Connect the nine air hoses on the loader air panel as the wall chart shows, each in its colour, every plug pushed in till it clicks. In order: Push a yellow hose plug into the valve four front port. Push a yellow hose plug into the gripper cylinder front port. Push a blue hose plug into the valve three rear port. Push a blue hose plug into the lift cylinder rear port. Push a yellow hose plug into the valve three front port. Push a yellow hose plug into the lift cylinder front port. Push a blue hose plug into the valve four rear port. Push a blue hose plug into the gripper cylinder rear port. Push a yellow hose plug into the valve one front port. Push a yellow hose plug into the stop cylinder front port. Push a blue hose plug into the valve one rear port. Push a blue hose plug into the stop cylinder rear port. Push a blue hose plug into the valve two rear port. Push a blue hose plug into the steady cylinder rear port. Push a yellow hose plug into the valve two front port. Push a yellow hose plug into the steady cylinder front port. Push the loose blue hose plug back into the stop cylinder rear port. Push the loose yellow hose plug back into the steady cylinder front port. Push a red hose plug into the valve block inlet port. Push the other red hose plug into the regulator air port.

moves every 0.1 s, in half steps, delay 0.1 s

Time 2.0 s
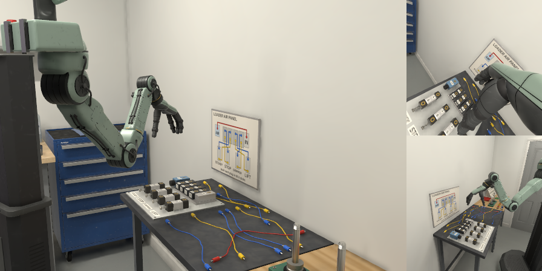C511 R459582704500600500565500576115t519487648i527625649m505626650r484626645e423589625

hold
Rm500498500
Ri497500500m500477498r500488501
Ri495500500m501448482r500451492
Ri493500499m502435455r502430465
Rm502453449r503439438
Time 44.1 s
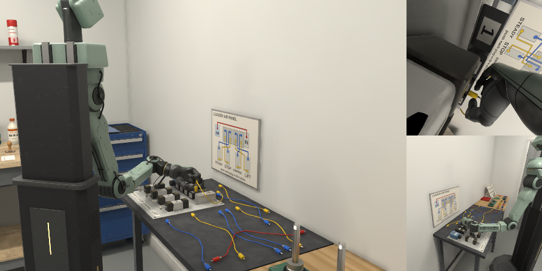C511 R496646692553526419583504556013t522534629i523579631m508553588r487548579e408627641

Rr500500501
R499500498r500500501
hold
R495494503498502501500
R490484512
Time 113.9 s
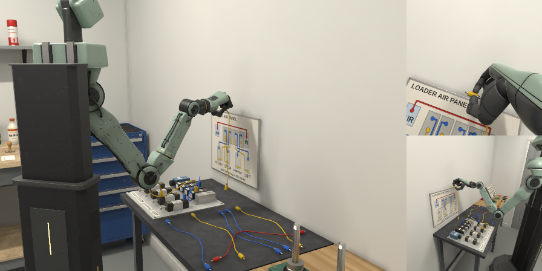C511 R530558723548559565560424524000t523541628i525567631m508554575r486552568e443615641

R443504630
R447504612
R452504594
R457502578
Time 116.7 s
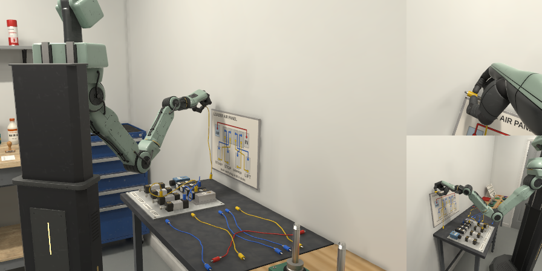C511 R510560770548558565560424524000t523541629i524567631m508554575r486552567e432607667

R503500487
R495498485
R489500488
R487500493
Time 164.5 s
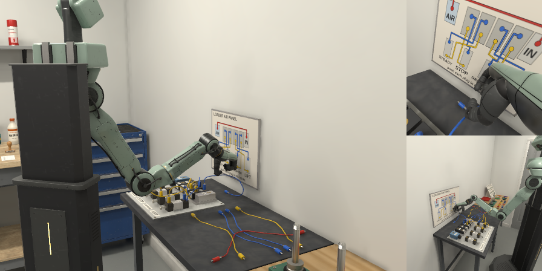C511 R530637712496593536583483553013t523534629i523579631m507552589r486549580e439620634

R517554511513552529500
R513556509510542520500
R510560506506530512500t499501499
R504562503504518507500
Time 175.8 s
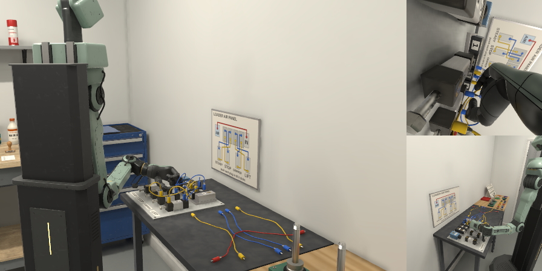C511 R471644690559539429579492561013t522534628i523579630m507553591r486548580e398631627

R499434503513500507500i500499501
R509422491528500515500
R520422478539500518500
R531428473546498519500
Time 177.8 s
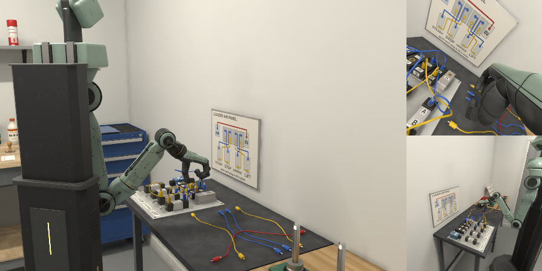C511 R497630650507599514589488544013t522534628i523579630m507552590r486548580e402632611

R494578458533502530500
R495584464533504530500
R497582472529506526500
R501574484518504513500
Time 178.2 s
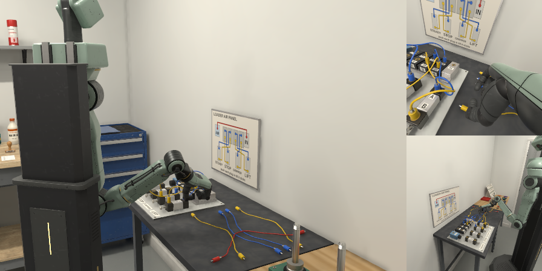C511 R495648643484591539591498540013t522534628i523579630m507552590r486548580e399632609

R502560495507502505500
R499540498
R498522501
R500510500
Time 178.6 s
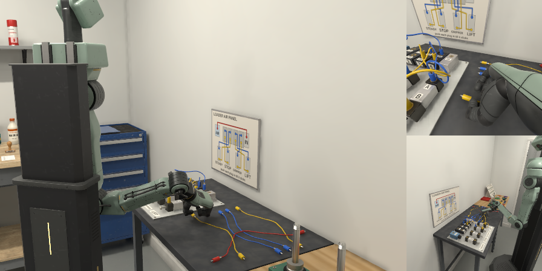C511 R495659642481587545592500539013t522534628i523579630m507552590r486548580e397632610

hold
hold
hold
R495508512
R490516521t500501500i500498500
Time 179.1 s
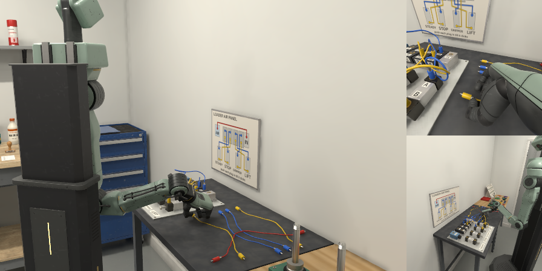C511 R495660642481587545592500539013t522534628i523579630m507552590r486548580e396632610

R490520516
R494520510t501505498i501495498m500500497r500501497
R498514505t500502500i500498500m501500500r500501500
R500504500t500503501i501496501m500500501r500500501
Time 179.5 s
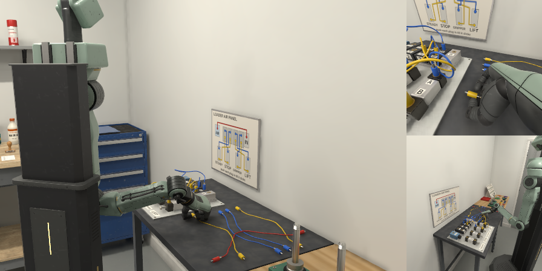C511 R493664645481587545592500539008t523537627i524576630m508552588r486549578e393632610

Ri500497501
Rt499502501i500496501
Rt499502500i500495500
Rt499503500i500495500
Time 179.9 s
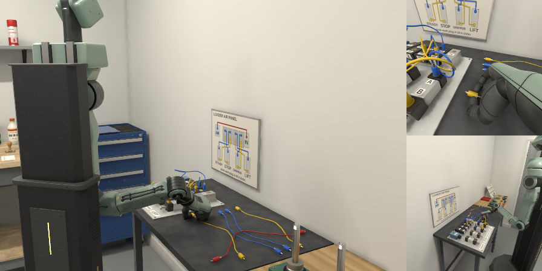C511 R493664645481587545592500539005t523539628i524572631m508552590r486548580e393632610

Rt499503500i501495500
Rt499501499i500498499r500500499
Rt500506497i501493496m500500497r500500497
Rt500512494i502489493m500500496r500500496
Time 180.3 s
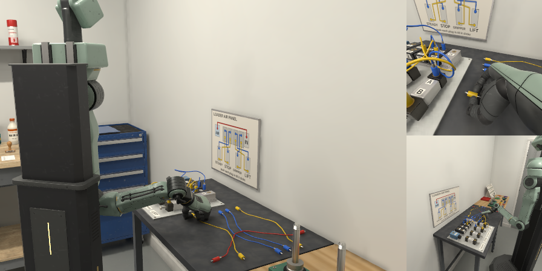C511 R493664645481587545592500539002t523540628i524569631m508552590r486548580e393632610

Rt501513494i503488493
R500500500t501514494i503487493m500500496r500500496
R502490499m500500496
R503474496501502497500t501512495i500489494r500500497
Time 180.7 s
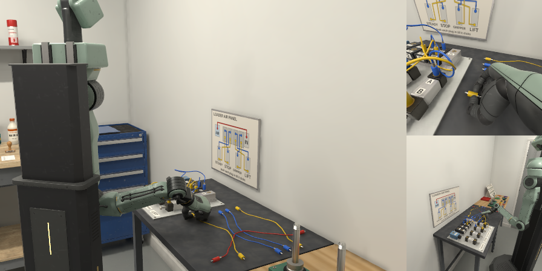C511 R493664645481587545592500539000t523541628i528568630m508552584r487549575e394632610

R508444485500506491500t501508497i497493497m500500496r500501497
R514418470501512484500t502506497i497495498r500501497
R523394452502516477500t502507497m501500496r500501497
R529380438502520470500t502508496i501493496m501500497r500501497
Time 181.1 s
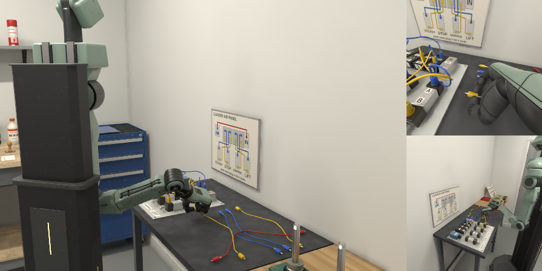C511 R495653642490588546594493534000t522541628i525568630m508553580r486549572e393632610

R535376428501524466500t502510496i502491496m500501497r500501497
R539376422500526464500t502511495i502490495m500501498r500501498
R545384412499526467500t502513494i502489494m500501498r500502499
R549394403498524470500t502514493i502488493r500501499
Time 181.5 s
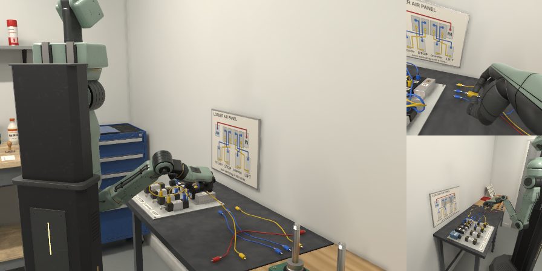C511 R505622624524586545593466515000t523541628i525567630m508553576r486551568e397632609

R556402395497524472500
R558408390499524476500t503515493i503486493
R557414388500524478500
R558418390499522480500
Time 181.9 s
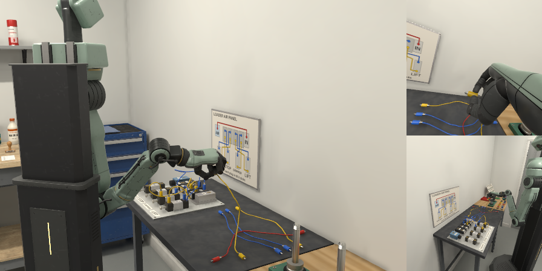C511 R518600600548579537586448499000t523541628i527567631m508554576r486552567e412631601

R557426392500520482500
R555432396502518486500
R548434408502514486500
R538434425500512487500
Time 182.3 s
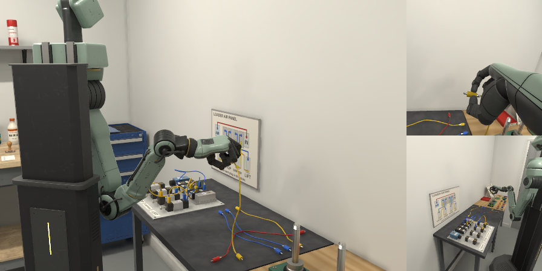C511 R530585579561573531579439489000t523541629i530567631m508554576r486552567e423627591

R526428449499508485500
R513422473497506481500
R505424488497504481500t503514492i498487492
R501432497498502483500t503513493i497489493
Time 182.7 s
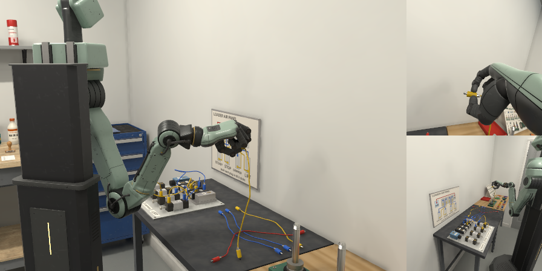C511 R536567566572564527569429485000t523541629i530567631m508554575r486552567e433621581

R500450500497500486500t502509496i495493496
R500468500497500490500t502508496
R501484502i500494497
hold
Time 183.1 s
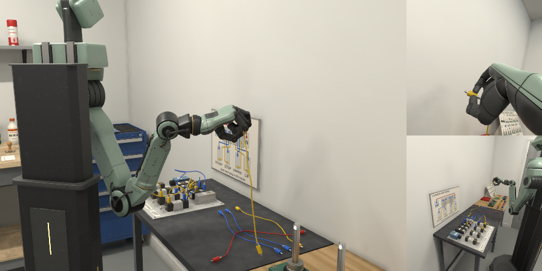C511 R537557566577558526563424486000t524541629i524567631m508554575r486552567e436619580

hold
hold
hold
hold
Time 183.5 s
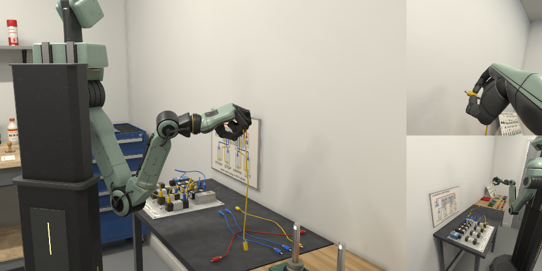C511 R537557566577558526563423486000t525541629i525567631m508554576r486552567e436619580

hold
hold
hold
hold
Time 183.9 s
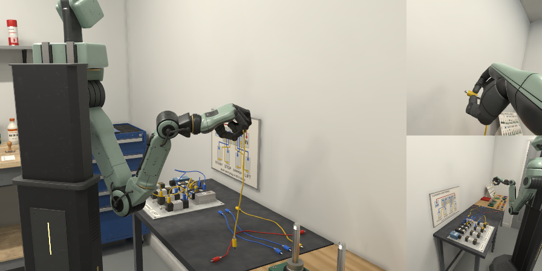C511 R537557566577558526563423486000t525541629i525567631m508554576r486552567e436619580

hold
hold
hold
hold
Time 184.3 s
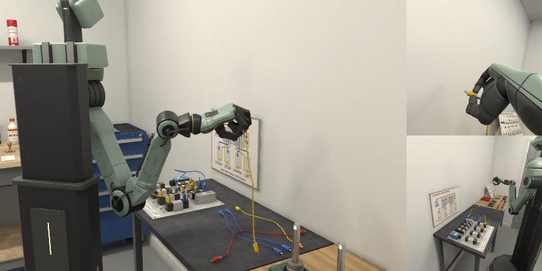C511 R537557566577558526563423486000t525541628i525567631m508554576r486552567e436619580

hold
hold
hold
R498500501
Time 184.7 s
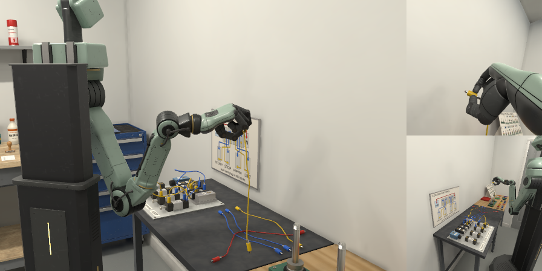C511 R537557566577558526563423486000t525541628i525567631m508554576r486552567e436619580

R496500509
R496500518
R499500530500498500500
R506500542500496500500
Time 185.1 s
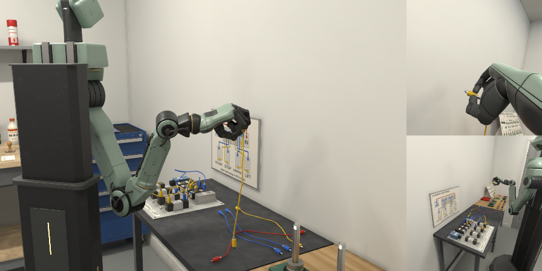C511 R536557569577558526563423486000t525541628i525567631m508554576r486552567e435620582

R514500554500494500500
R520500562500494500500
R521500577500494500500
R518500592500492500500
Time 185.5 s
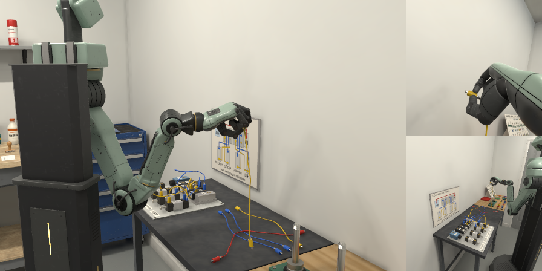C511 R540557582576558529563424488000t525541628i525567631m508554575r486552567e438621588

R511498614500490500500t500508497i501493496
R504498631500490500500t500509496i502491495
R498500640500488500500t500508497i501493496
R493502645500488500500t501509496i502491495
